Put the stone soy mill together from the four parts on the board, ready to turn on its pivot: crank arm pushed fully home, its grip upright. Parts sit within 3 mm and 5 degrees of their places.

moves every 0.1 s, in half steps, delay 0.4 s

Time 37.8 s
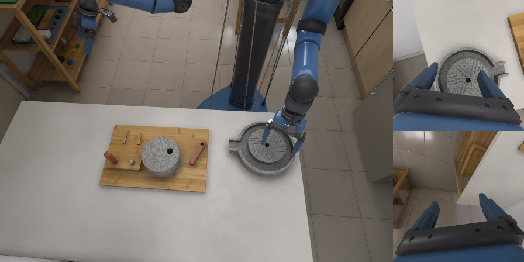C563 R381668434456587478540497408094e478647469 L562693329486590459414509550094e597649427

hold
B502497505
B506490518
B511482535
B515474549
B519469559
B521467563
B520468562
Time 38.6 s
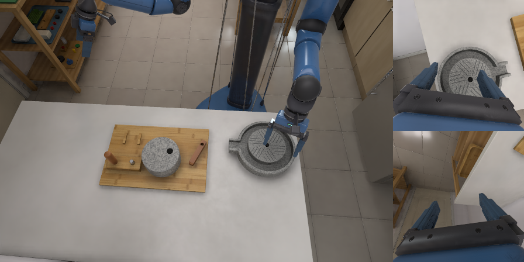C563 R380667427457587476544497410094e475647467 L565692329487590459412509547094e596649428

B517472555
B514479544
B509486528
B503495511
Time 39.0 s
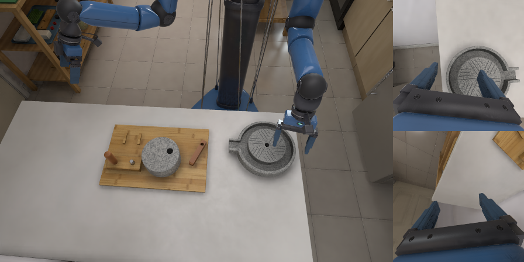C563 R374668392462587469559497420094e463647450 L574692329495590457405509530094e588649433

hold
hold
hold
hold
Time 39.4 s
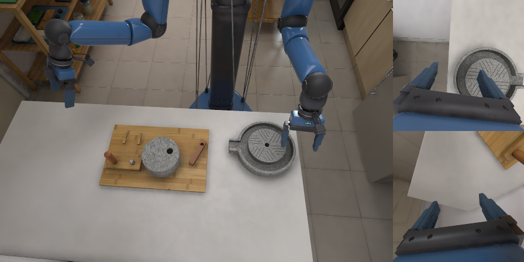C563 R375668370466587465568498427094e455647436 L581693330500590457402509519094e581649435

hold
hold
hold
hold
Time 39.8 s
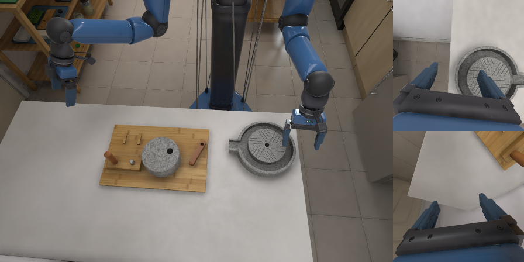C563 R376668371466587465568497427094e455647436 L582692331500590457402509519094e582649435

R504498501500500500460 L504498501
R517502489498506498460 L516494499504504503500
R534508474496512491460 L531492496507508504500
R555516461490528481460 L542494495511512506500
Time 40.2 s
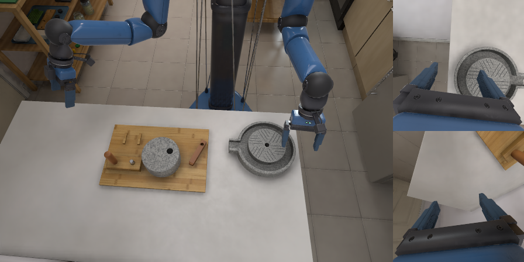C563 R375668371466587465568497427094e455647436 L581693331500590457402509519094e582650435

R572520452483546472466 L544498493513514507500
R580526451481560463500 L538506494509512506500
R581530454480570457500 L529512498507508506500
R577532457481574455500 L516508501
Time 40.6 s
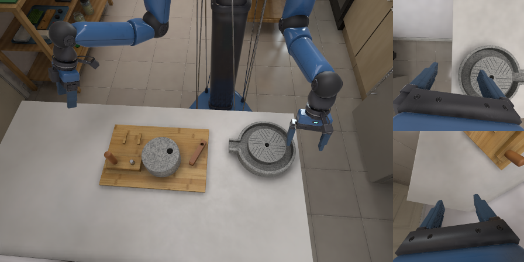C563 R381669367468588465562492422062e456647435 L586691331496592461403506524094e582649433

R570532458483576455500
R566534459485578456500
R562534456487578456500
R561538452489580455500
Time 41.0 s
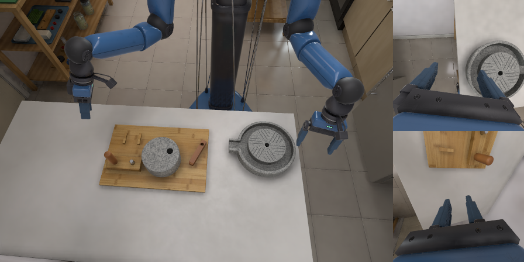C563 R399676356477591466513469406036e461647434 L594693329489594468405499532094e584648427

R563540446493580456500
R561542441497578458500
R558546437497576458500
R548544437499564465500
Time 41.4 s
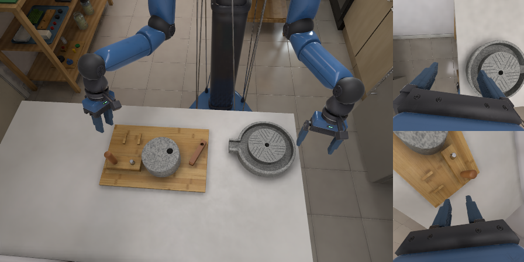C563 R413684346488594467448466422036e462647432 L593693330489594468405500532094e585648426

R537542440500550471500
R524534456500532482500
R512526474500516492500
R504514489
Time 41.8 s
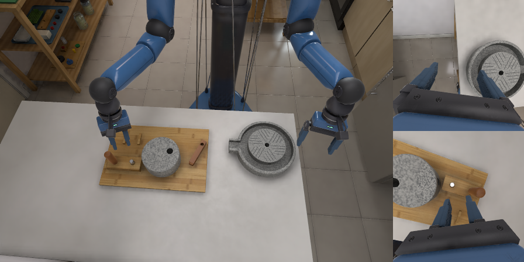C563 R426694333499595469406488467036e462645425 L594693330489594468405500532094e585648426

hold
R502498500500500500500
hold
hold
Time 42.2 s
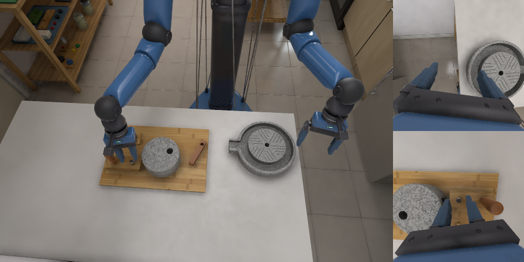C563 R431701324504595469401500487036e460642417 L594693329489594468405500532094e585648426

R498514502
R497526504
R497528504
R497528504
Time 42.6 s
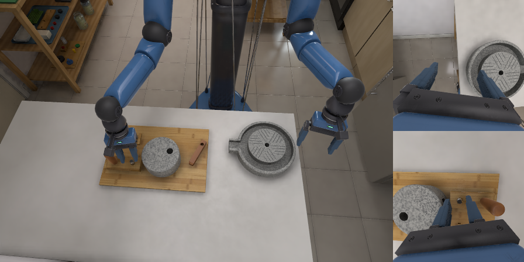C563 R431701324504595469401500487036e460642416 L594693330489594468405500532094e585648426

R500522502
R500516500
R500510500
hold
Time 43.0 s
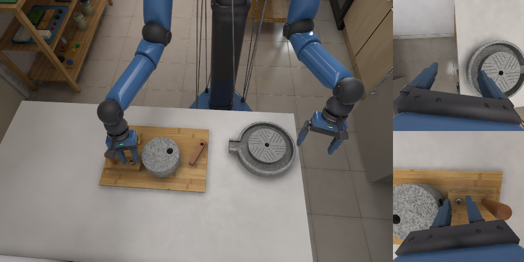C563 R431706325504595469401500487036e460642416 L594693329489594468405500532094e585648426

hold
R500498500500500500464
hold
hold
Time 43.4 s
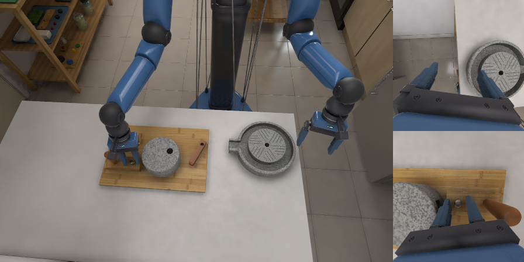C563 R431710325504595469401500487036e460642416 L594693329489594468405500532094e585648426

hold
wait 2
R500498502
R500482502
R502462500
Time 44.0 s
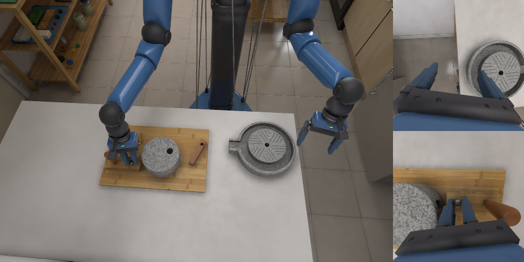C563 R431709325504595469401500487020e460642416 L594693330489594468405500532094e585648426

R506448499
R515440495500498500500
R539436488500492500500
R563436483502488500500
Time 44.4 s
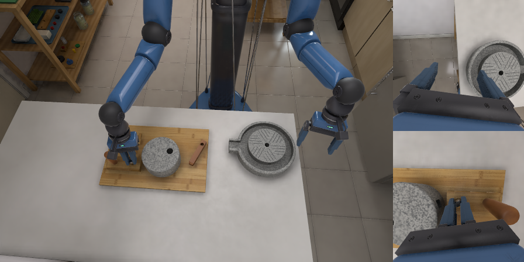C563 R431708325504595469401500487015e460642416 L594693329489594468405500532094e585648426

R581444482502484500500
R594454481502482500500
R599466484502482498500
R602472489500480498500
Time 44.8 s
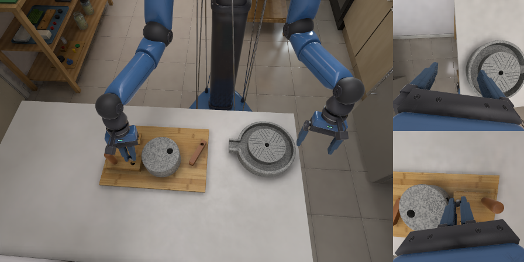C563 R435695323504595469401500485015e461642416 L594693330489594468405500532094e585648426

R604480493500478500500
R605484498502478500500
R604488500502480498500
R606492502500478498500
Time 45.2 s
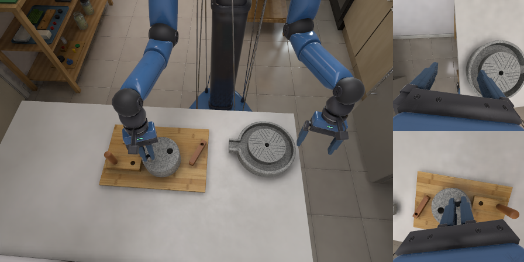C563 R455685320508595471404499472015e467642414 L594693329489594468405500532094e585648426

R607496506500478500500
R607498508500478500500
R606502512500476498500
R605504516500476498500
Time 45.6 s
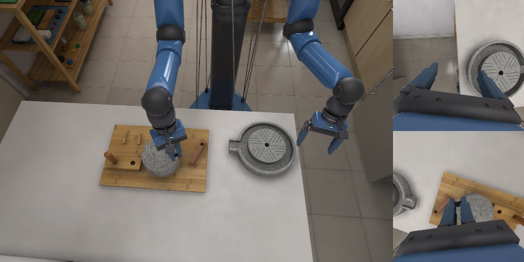C563 R478681319512596474410500457015e473642412 L594693330489594468405500532094e585648426

R602506520498478498500
R601510523498480498500
R602514528500480498500
R600516529500480498500
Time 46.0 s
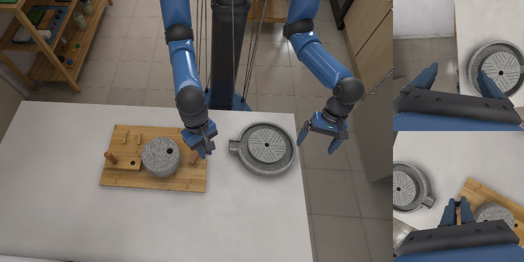C563 R499681320516596476417499444015e480641412 L594693329489594468405500532094e585648426

R598520531498480498500
R595522534498482498500
R589524535498484498500
R578526535498486498500
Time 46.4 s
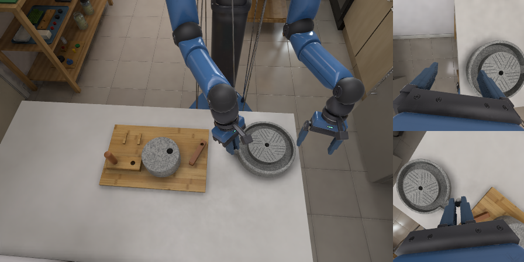C563 R526684326521596479429500429015e487641412 L594693330489594468405500532094e585648426

R561524529498490498500
R542522523498494500500
R527522516500496500500
R516520510
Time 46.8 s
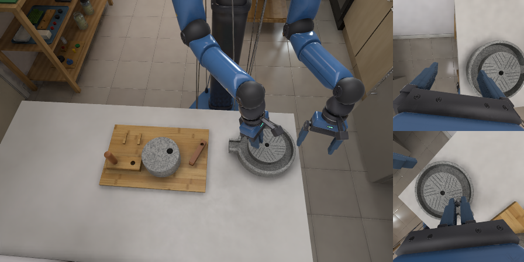C563 R547689333524595482440500420015e494640414 L594693330489594468405500532094e585648426

R507510506
R502502502
hold
hold
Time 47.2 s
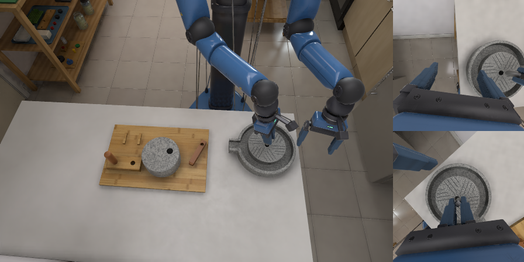C563 R557695338526595483445500417015e498639415 L594693330489594468405500532094e585648426

R500506500
R500512500
R500516500
R500520500
R500522500
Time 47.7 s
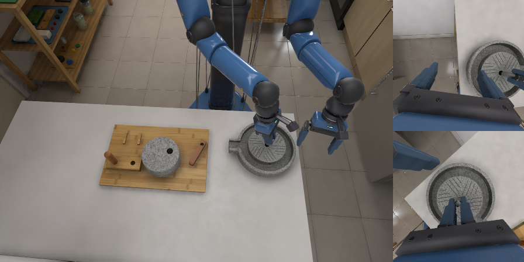C563 R558696339526595483445500417015e498639415 L594693330489594468405500532094e585648426

R500524502
R500524500
R500522500
R500510500
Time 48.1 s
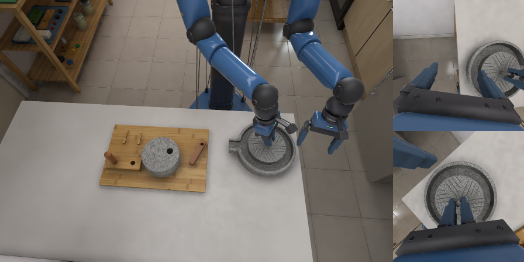C563 R558700339526595483445500417015e498639415 L594693330489594468405500532094e585648426

hold
R500504500
hold
R500504500500500500540
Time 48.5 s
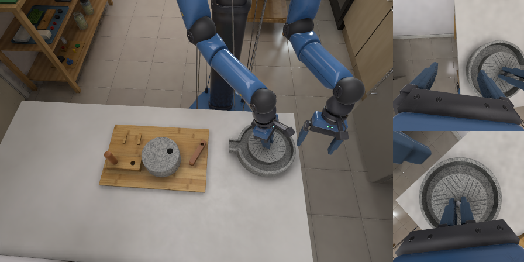C563 R558705339526595483445500417015e498639414 L594693330489594468405500532094e585648426

R500502500500500500540
R500502500500500500540
R500500500500500500540
R500492500500500500540
R500474502500500500540
R492458500500500500539 L496498501
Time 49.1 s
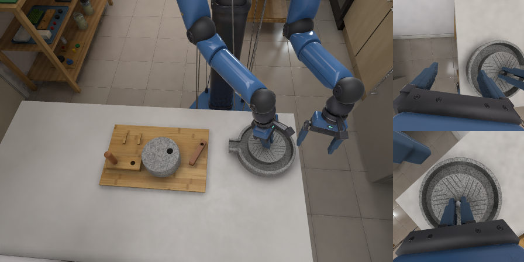C563 R558705339526595482445500417015e498639414 L594693330489594468405500532094e585648426

R464452496500496500500 L477494501500502500500
R432456494500490500500 L455490501500506498500
R408468491498486502500 L428488501500512498500
R396480488498482502500 L407488503500520498500
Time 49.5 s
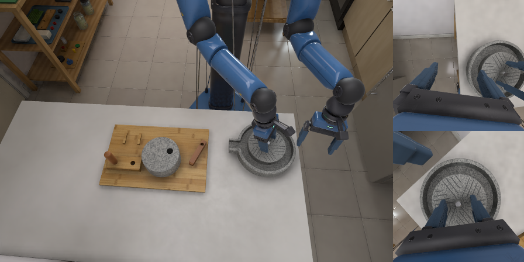C563 R559703339526595482445500417059e498639415 L594693329489594468405500532094e585648426

R392488489498480500500 L397492505499526496500
R392492487498480502500 L393494504498528498500
R394496488496478501500 L391496504498530498500
R394496488496476501500 L391498504498534498500
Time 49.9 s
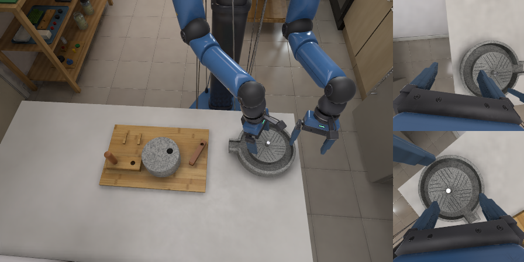C563 R545693337527595483450499413094e491642418 L584691330488594468407500536094e583649427

R394500490498476502500 L389500503498534498500
R394500488496478501500 L389500503498534498500
R392500487496478501500 L389502503498536500500
R392502489496476501500 L389502503496536499500
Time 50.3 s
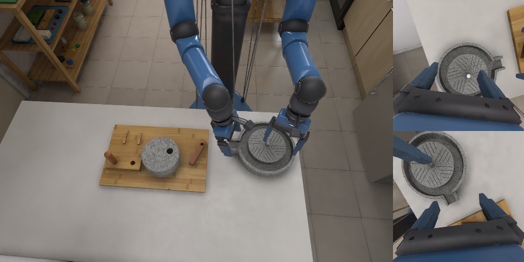C563 R521691335530594485465496406094e482644420 L561690331485594470417504555094e580648426

R394504490496476501500 L391504504496536499500
R394504490496478501500 L391504504496534499500
R394504488496478499500 L391506504496534499500
R394506488496478499500 L391506504496532499500
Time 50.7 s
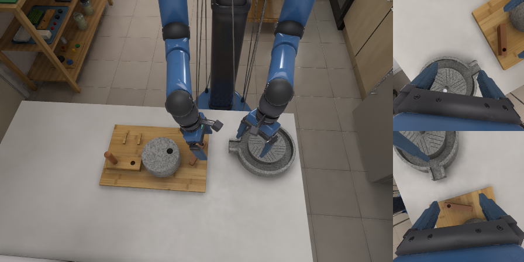C563 R497691332532594488482493402094e475644419 L536691331479594474434506575094e574647421

R394506488496480501500 L391508504496530501500
R396506488496482501500 L391508502496528501500
R402508490496484501500 L402510502496524501500
R414510492496488499500 L414510502496520501500
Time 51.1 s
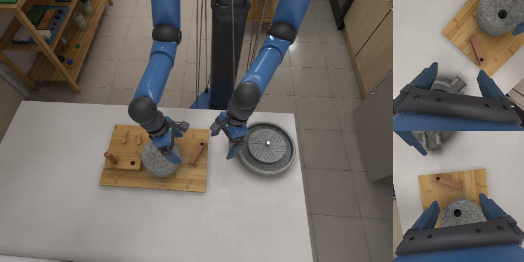C563 R474692330534593491500490400094e468642414 L511692332475594477457510590094e566644414

R438512495498494500500 L436512503498512502500
R460510496500498502500 L461512502
R480506498 L484508501500502500500
hold
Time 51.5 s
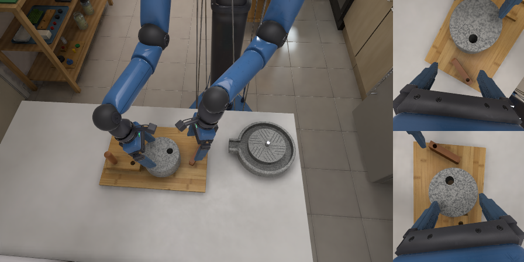C563 R453694327536593492513487402094e458637406 L490694333471594480475512596094e554639407

L502500500
hold
hold
R500508500 L498506500
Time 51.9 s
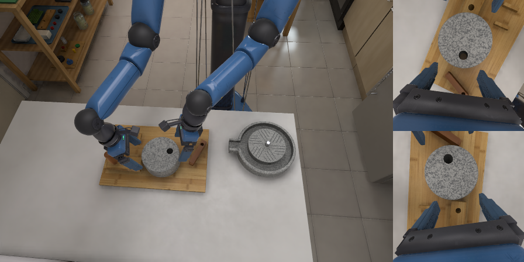C563 R440696326537593493518486403094e452633402 L477697333469593481483514598094e548635404

R500516500 L498514500
R500524502 L500522500
R500530502 L500528500
R500532500 L498532500
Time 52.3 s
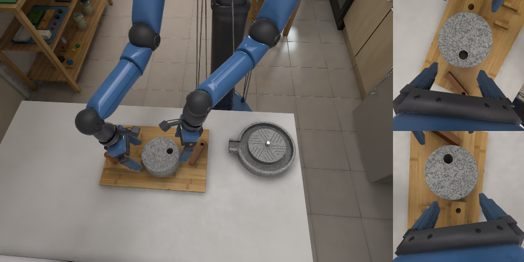C563 R440696326536593493518486403094e452633402 L477697333469593481483514598094e548635404

R500530500 L496530501500500502500
R504526501 L496526501
R505522503 L496522501
R510514502 L492514498
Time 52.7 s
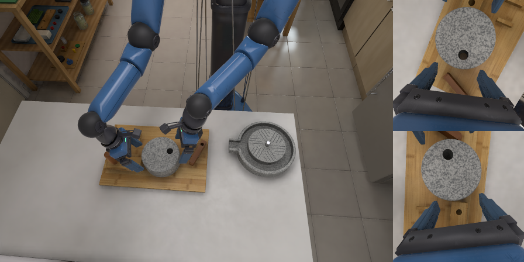C563 R440702326536593493518486403094e452633402 L477702333469593481483514598094e548634403

R514508503 L488506498
R516502503 L486502499
R516500503 L484500499
R522500505 L478498497
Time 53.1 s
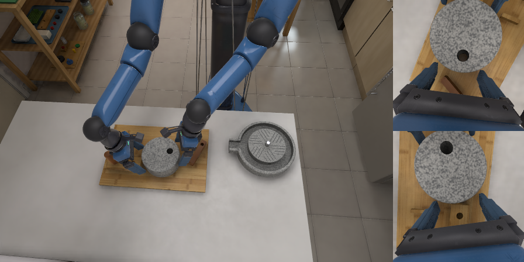C563 R441708326536593493518486403094e452632401 L476708333468593481483514598094e546632401

R530500504 L472498496
L470498496
L470498496497500505500
hold
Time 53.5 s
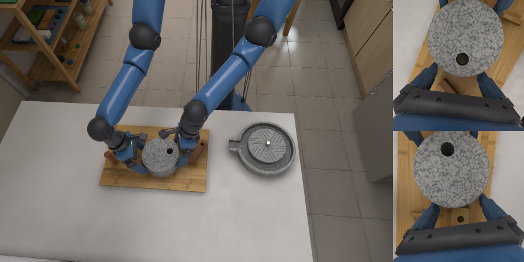C563 R443709327534594493518486403094e453633402 L474709332469593481483514598094e544630400

hold
R532498505 L470488496
R532494505 L470478496
R530482504 L470464496
